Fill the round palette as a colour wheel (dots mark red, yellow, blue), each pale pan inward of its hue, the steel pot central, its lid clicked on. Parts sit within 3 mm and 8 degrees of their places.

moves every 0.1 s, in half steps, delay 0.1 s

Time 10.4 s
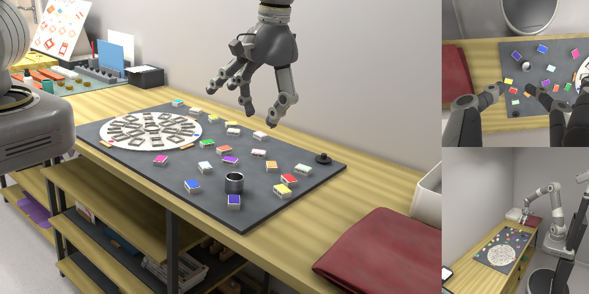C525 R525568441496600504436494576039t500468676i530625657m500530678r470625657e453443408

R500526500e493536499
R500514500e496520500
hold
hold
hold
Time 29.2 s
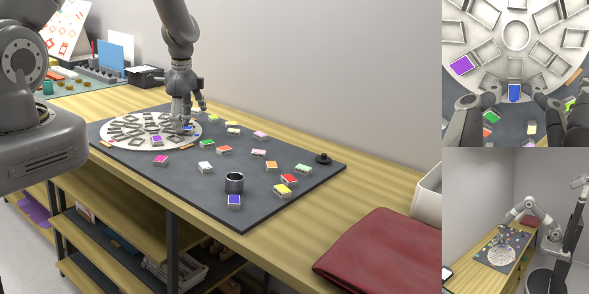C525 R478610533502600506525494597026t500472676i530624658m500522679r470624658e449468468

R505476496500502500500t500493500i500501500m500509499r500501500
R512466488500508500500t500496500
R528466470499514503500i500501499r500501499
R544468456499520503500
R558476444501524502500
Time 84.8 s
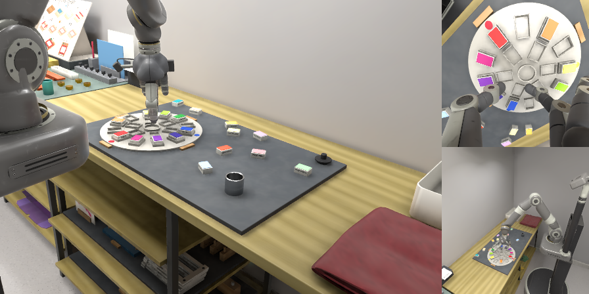C525 R462600527503600507487493599039t500468676i530623659m500530678r470625657e441458459

R587500455499478498500i500502498
R587500455500478500500
R588500456498478501500
R588502456498478501500i500503497
R585504455500478500500
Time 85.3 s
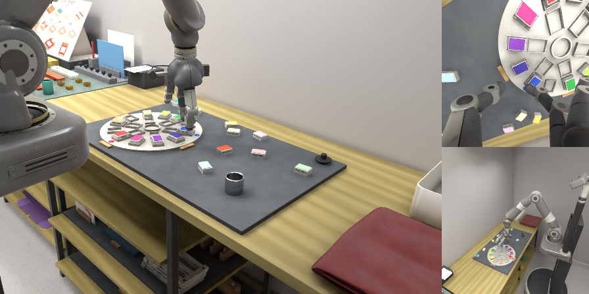C525 R487600515501600507465494594039t500468676i530623659m500530678r470625657e455458450

R584508458500478500500
R579512461500478500500
R566520466499478498500
R551524473499480498500
R534522483502486499500
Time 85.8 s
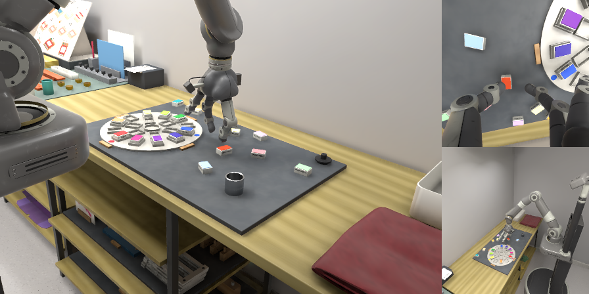C525 R507604505500600507446494584039t500468676i530623659m500530678r470625657e468463444

R520518491502490499500
R509510496
hold
hold
hold
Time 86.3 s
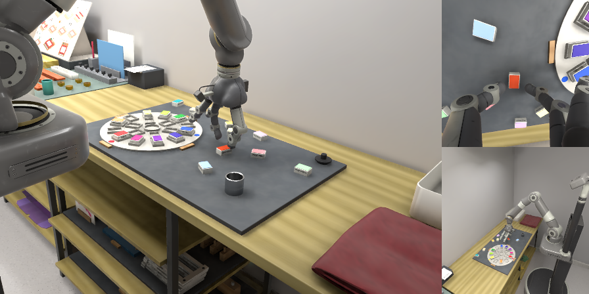C525 R510607504500600508442493581039t500468676i530623659m500530678r470625657e471465444

R500514500t500504500i500502498m500496500
R500528500t500505500m500495500
R500528500m500495500
R499520498t500505500m500495500
R499510498t500505500m500495500
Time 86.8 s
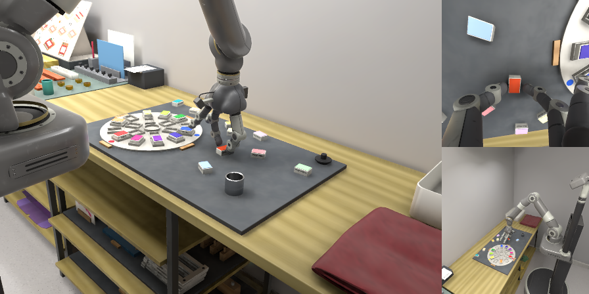C525 R509612504500600508442494581029t500473676i530622660m500524678r470625657e473468446

R500504500
R500502500t500502500m500496499
Rt500505498i500500499m500491497r500497502
Rt500508497i500496503m500486495r500493506
Rt500509497i500493506m500486495r500493506
R500498500t500509497i500494505m500486495r500492506
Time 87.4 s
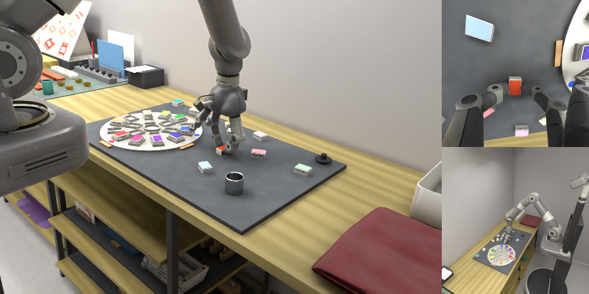C525 R509613504500600508442494581021t500476675i530616665m500520678r470620661e473468446

R500486500i500495503r500492506
R498472501i500496503r500492506e481484497
R490462502i500498502r500492505e474478496
R477460508498504501500r500492505e471476493
R458462514498506501500
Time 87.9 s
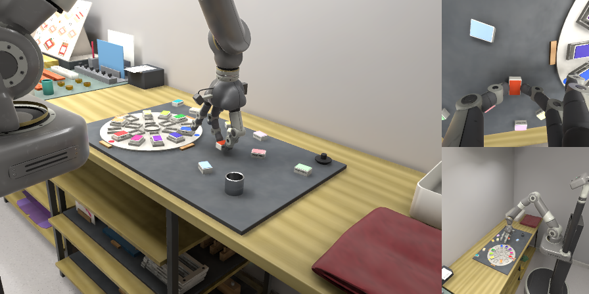C525 R508606504500600508443494582021t500476675i530608670m500520678r470608670e468464445

R441470520500508500500i500498501r500494504
R424478525500510500500i500496502r500494503
R411486531500510500500
R405492533498510501500i500496502r500499500
R403496532498510501500i500495502r500498501
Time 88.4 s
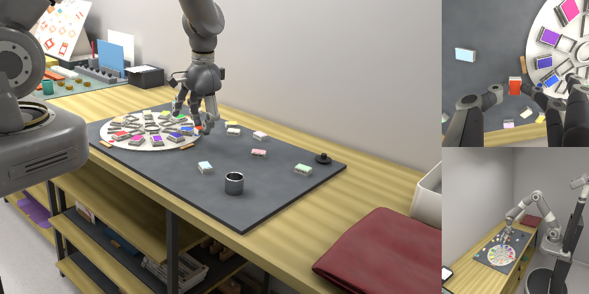C525 R488600511501600507450494586021t500476675i530604672m500520678r470599675e455457448

R403498532500510500500i500495502r500497501
R404500530501508502500i500495502
R405500532501508502500i500495502r500497501
R403500532500510500500
R401502533500510500500
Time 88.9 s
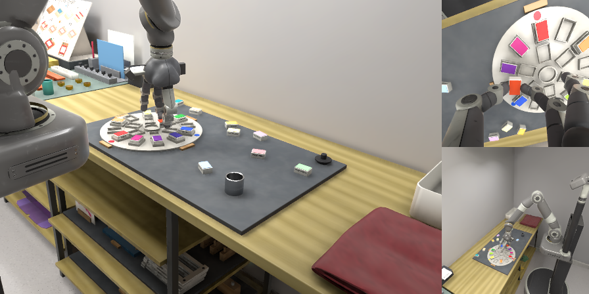C525 R461600520501600507459494591021t500476675i530596675m500520678r470596676e441455454

R403504532501510502500
R408506530501510502500
R414512527500508500500
R425518524500508500500
R441522520501508502500
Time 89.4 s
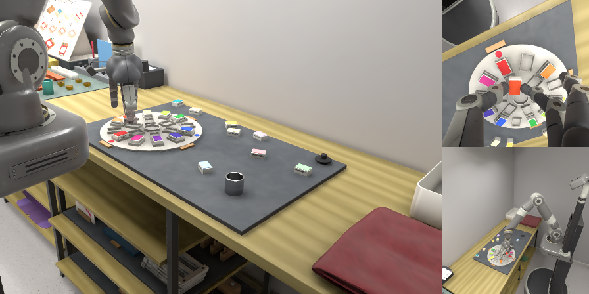C525 R435602528502600507467494594021t500476675i530595676m500520678r470596676e429457462

R462520513501506502500
R479516507500504500500
R491508504
hold
hold
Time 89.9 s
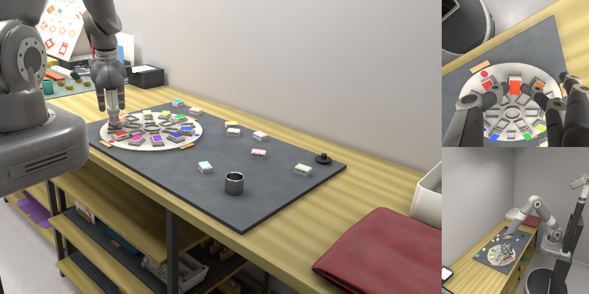C525 R427606531502600507472494596021t500476675i530595676m500520678r470596676e426459466

R499500498
hold
R500504500
R502512499500502500500
R499518498
